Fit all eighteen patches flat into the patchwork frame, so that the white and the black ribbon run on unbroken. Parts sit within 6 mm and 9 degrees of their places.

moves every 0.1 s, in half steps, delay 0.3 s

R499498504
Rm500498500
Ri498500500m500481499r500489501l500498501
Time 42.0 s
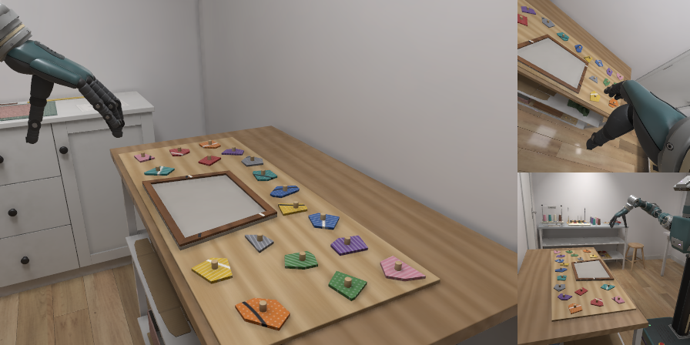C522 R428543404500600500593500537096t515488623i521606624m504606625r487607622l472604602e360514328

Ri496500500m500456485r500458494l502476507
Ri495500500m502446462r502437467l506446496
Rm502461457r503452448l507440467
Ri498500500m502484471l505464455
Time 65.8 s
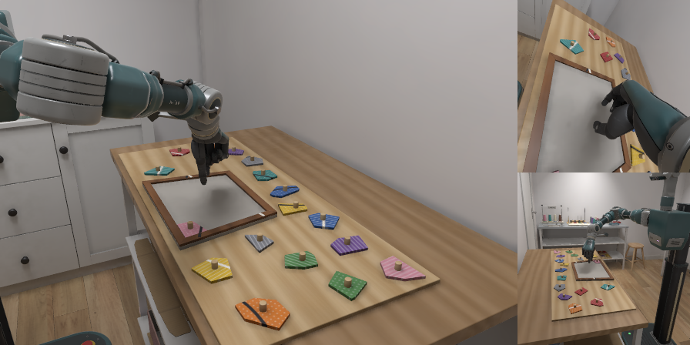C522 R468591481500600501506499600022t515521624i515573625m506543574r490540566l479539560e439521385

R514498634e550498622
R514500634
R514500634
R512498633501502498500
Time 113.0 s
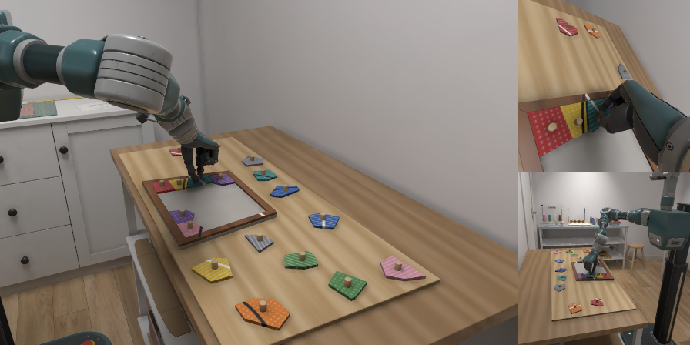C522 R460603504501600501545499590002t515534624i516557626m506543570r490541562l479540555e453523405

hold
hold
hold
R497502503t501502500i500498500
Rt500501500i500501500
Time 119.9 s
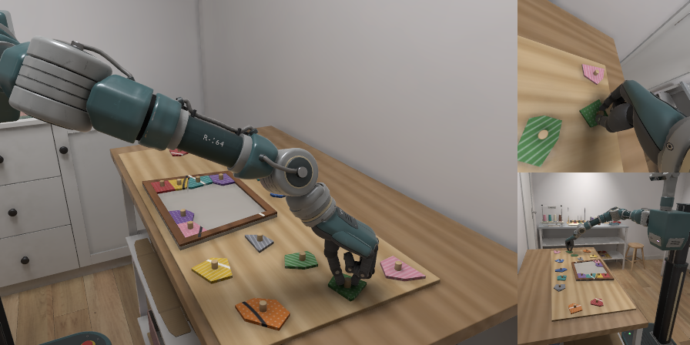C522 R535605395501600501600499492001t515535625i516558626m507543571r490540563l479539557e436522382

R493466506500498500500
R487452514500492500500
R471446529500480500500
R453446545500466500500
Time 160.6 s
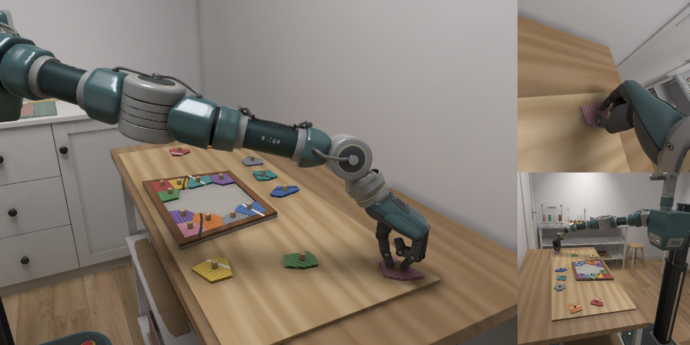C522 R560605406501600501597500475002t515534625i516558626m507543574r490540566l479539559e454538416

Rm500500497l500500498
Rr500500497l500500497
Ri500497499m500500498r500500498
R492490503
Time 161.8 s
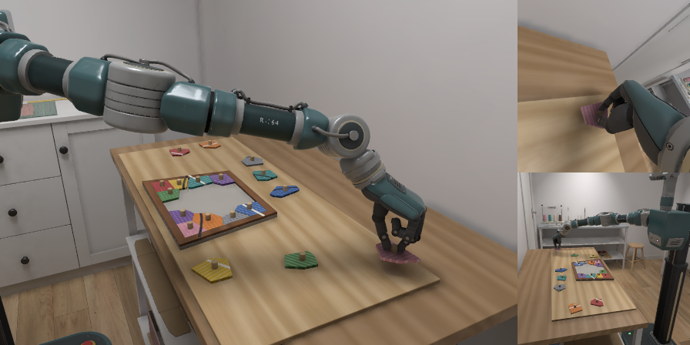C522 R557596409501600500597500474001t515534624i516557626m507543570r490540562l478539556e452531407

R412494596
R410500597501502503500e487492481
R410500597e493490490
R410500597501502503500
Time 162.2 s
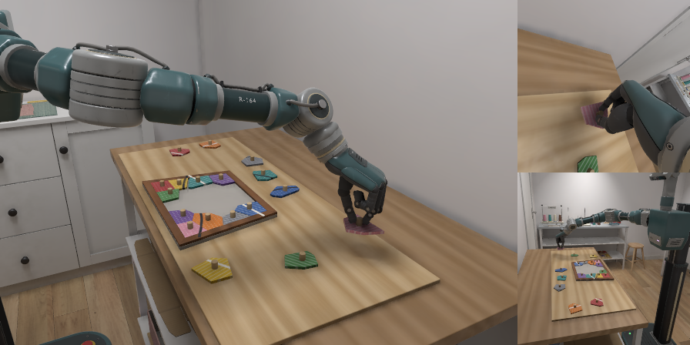C522 R541591426501600500596499473001t515534624i516557626m507543570r490540562l478539556e445525392

R410500597499502502500
R411498598500502500500
R411500598500502500500
R410500595501502503500e522502534
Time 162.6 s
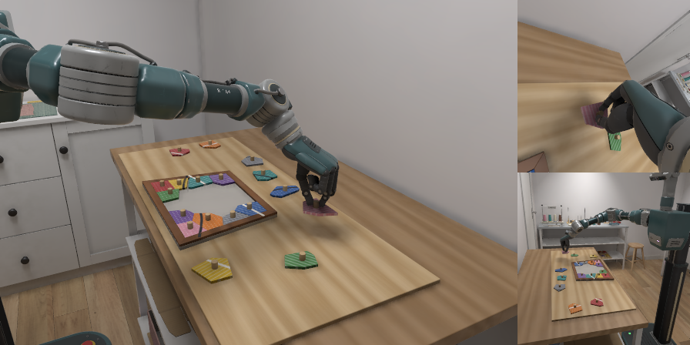C522 R523591444501600500596499471001t515534624i516557626m507543570r490540562l478539556e444524391

R410500595501502503500e526498540
R413498594500504500500
R411500594
R415500591t500504499i501495498m500500499r500501499l501501499
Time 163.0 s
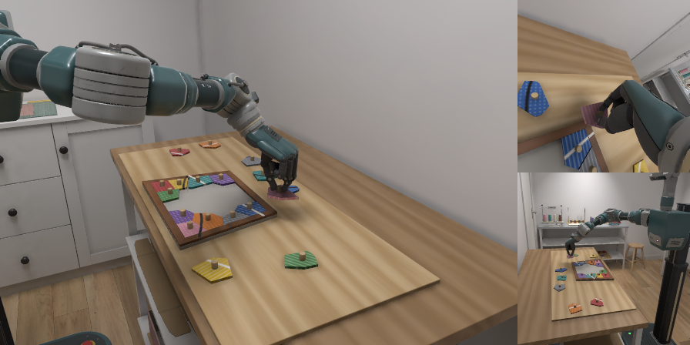C522 R506591464500600500595500470001t515534624i516557626m507543570r490540562l478539556e448524397

R420506584501502503500
R430514571e523512565
R442522559
R459530543500500500500
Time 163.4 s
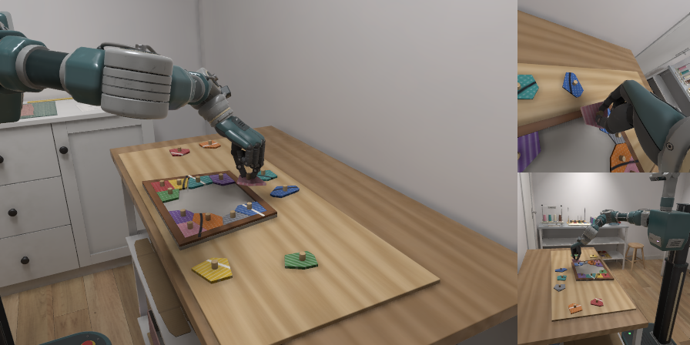C522 R491591479501600500595499468001t515534624i516557626m507543570r490541562l479540556e453526406

R471536529
R485528513
R493520506
R497510501
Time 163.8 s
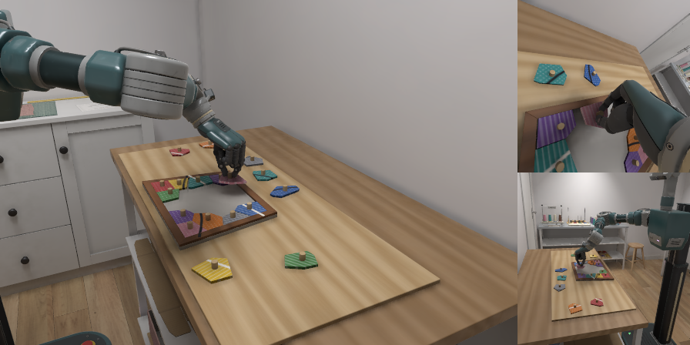C522 R481597491500600500594500467001t515534624i516557625m507543570r490541562l479540555e457531419

hold
hold
R497498501
hold
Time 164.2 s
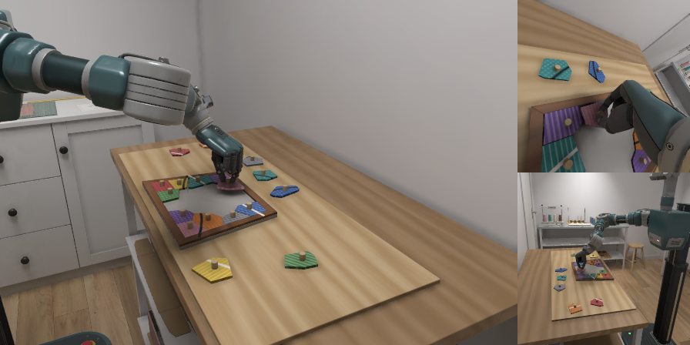C522 R480600491500600500594500467001t515534624i516557625m507543570r490541562l479540555e457532419

hold
hold
hold
R500500500
hold
R500500500
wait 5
R500500500498504499500
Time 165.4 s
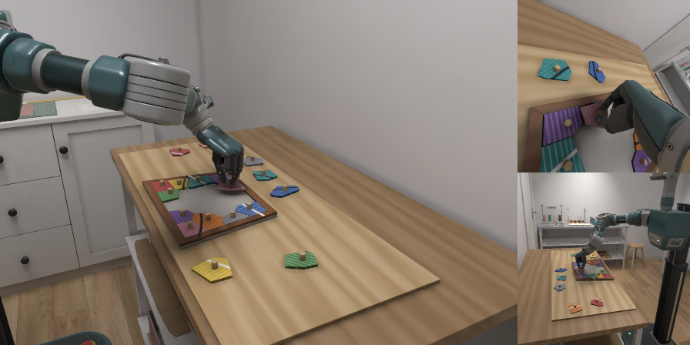C522 R481600491500600500594500467001t515534624i516557625m507543570r490541562l479540555e457532419

R501502498496508500500
R503506499495508502500
R500506500
R499506502
R497506501
R498506504
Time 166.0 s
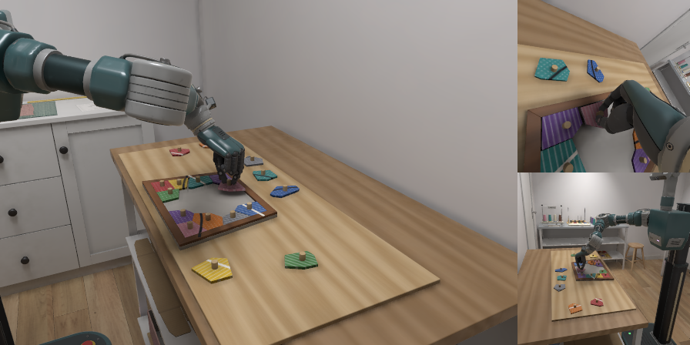C522 R481601491499600497593500463001t515534624i516557625m507543570r490541562l479540555e457533421

R499506508
R499504511
R499502508
R500500504
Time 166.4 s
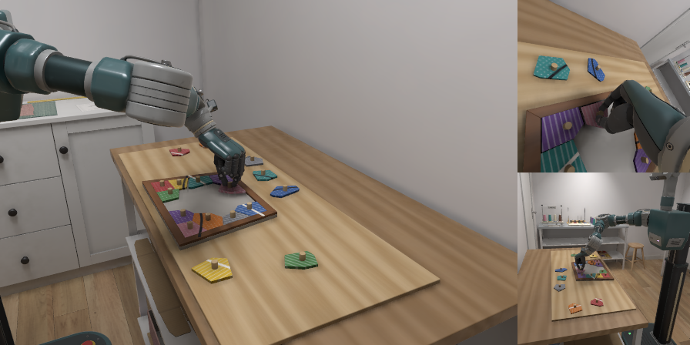C522 R482603491499600497593500463001t515534624i516557625m507543570r490541562l479540555e457534422

hold
hold
Rt501504499i500497499
hold
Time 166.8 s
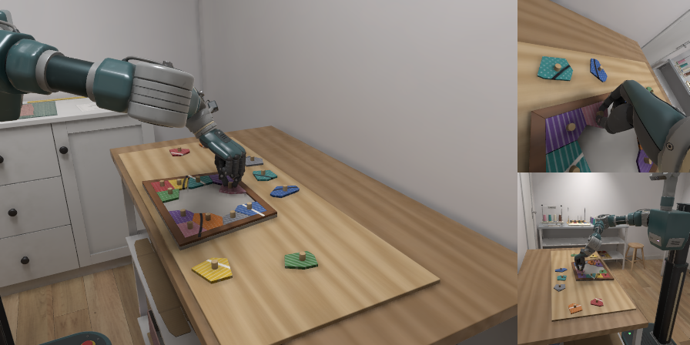C522 R482603493499600497593500463002t514534624i516557625m507543570r490541562l479540555e457534423

hold
R497500501t501502500i500498500
Rt500501500i500499500
R497502501t500499500i500501500
R497500501t500499500i500502500
R497498501t500498500i500503500
R497494501t500497500
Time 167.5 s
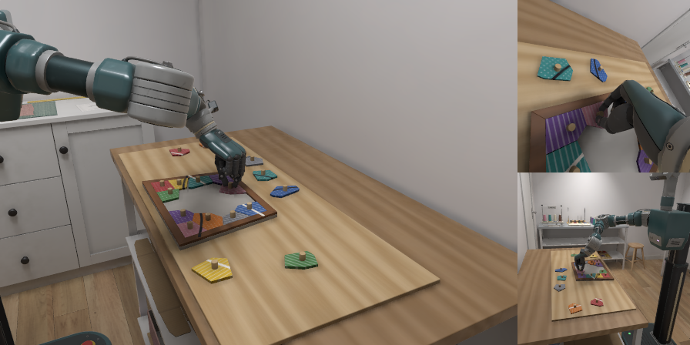C522 R482603493499600497593500463003t514533625i516557626m507543569r490541562l479540555e457534423

R497488501t500492500i499509500m500500502r500500502l500500501
R497482501t501490500i499512500l500500502
R496470505t501493500m500500502r500499503e504480502
R494458513499496497500i500506500m500500502r500500502l500500502
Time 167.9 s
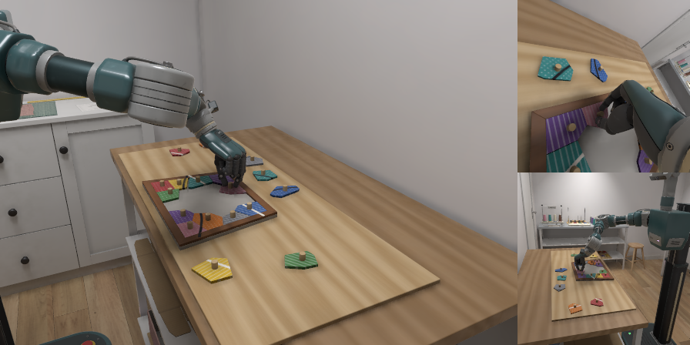C522 R482603493499600497593500463007t514530625i516560626m507543570r490541562l479540555e457534423

R491452535499488497500m500500502r500500502
R483456561500478500500m500500502r500500501
R477470589500468500500r500499501l500499501
R471482608500462500500e509494572
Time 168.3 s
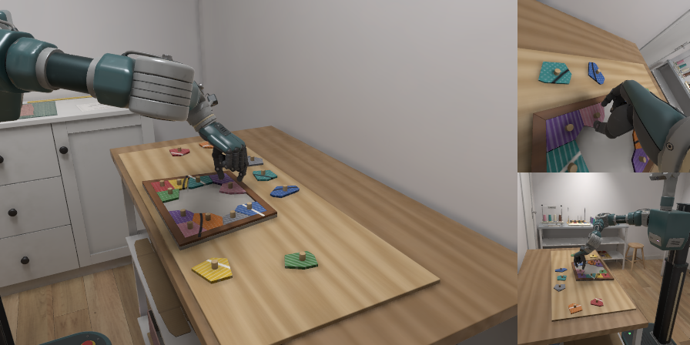C522 R482598494499600497593500464021t515522625i515571626m507543572r490541565l479540558e458531424

R467492621500458500500e507494582
R467496626502456501500e502498582
R466500627502454501500e498500582
R466500627503454499500e493502583
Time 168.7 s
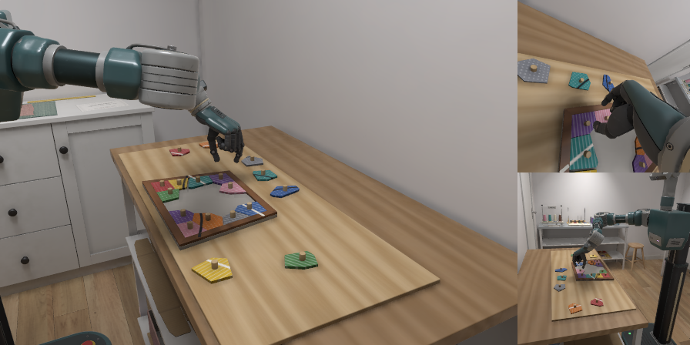C522 R477591512500600497599499486022t515521625i515573626m507543574r490540566l478539559e460529438

R466500627503454499500e489502583
R466500627503454499500e483506585
R466500627502454501500e479504585
R466500627502454501500e474502585
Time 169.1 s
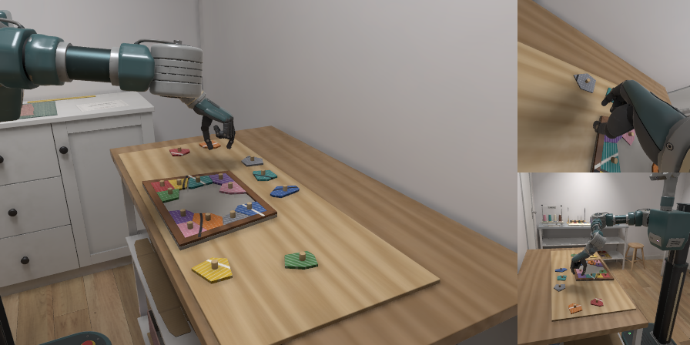C522 R472591535500600498599500514022t515521625i515573626m507543574r490540566l478539559e459529451

R468500624502456501500
R471504616503458499500
R473512602503462499500
R479520585503468499500
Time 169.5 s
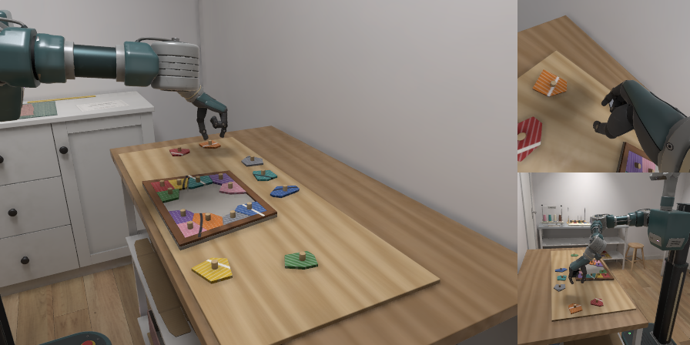C522 R465591560500600498590500544022t515521625i515573626m507543574r490540566l478539559e455529469

R483530561502478501500e468542542
R489534539502486501500e472552527
R494532519e480548511
R497522507e488532503
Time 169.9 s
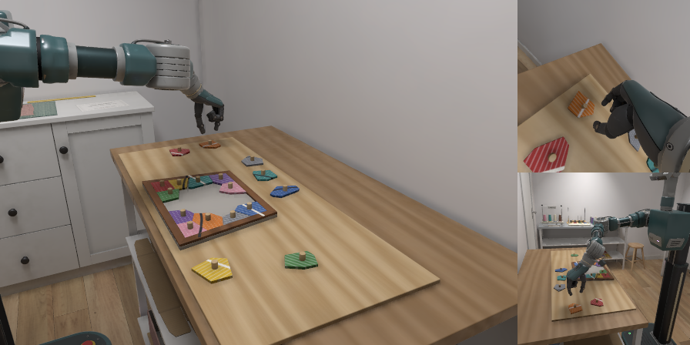C522 R460594583501600499573500568022t515521625i515573626m507543574r490540566l478539559e447534485

Re495518498
hold
hold
R498500499500498500500
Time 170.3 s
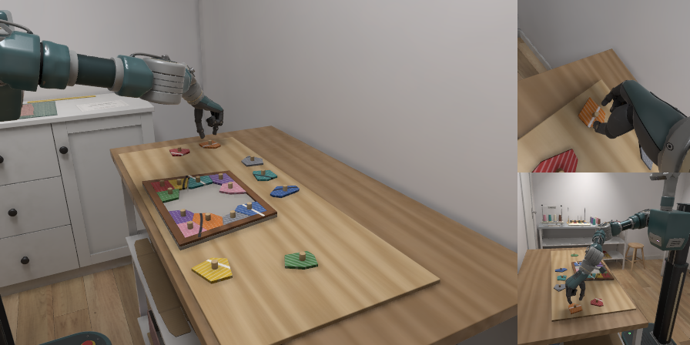C522 R459600587500600499570500571022t515521625i515573626m507543574r490540566l478539559e444541487

hold
R498500499500500500500
hold
hold
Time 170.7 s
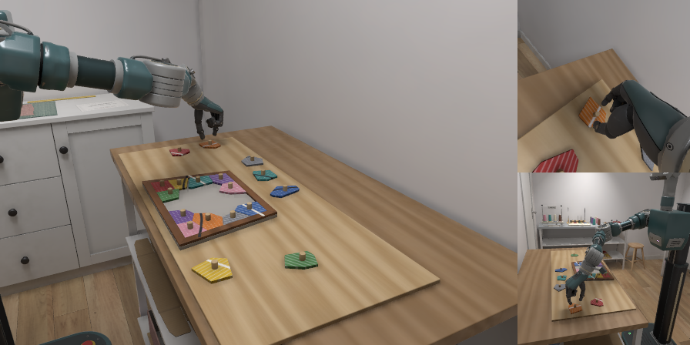C522 R459600587500600500570500571022t515521625i515573626m507543574r490540566l478539559e444541486

hold
hold
hold
R499500497
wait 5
